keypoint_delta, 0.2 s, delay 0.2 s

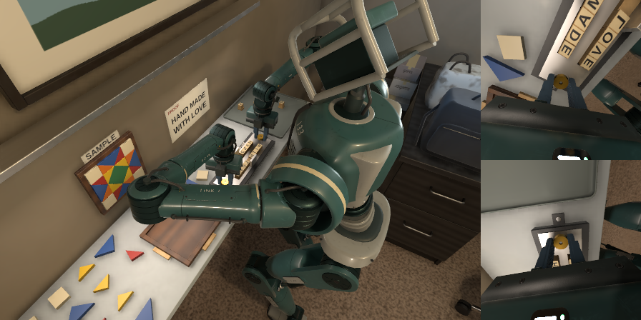R 75 762 839, -1 100 1, 91 1 -42, 27. L -57 762 610, 0 100 0, 97 0 -24, 26. Base. Camera 802, -1 73 68, 100 1 0

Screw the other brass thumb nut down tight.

R500500500491500504509500496 L500500500515500496485500504 B500500500
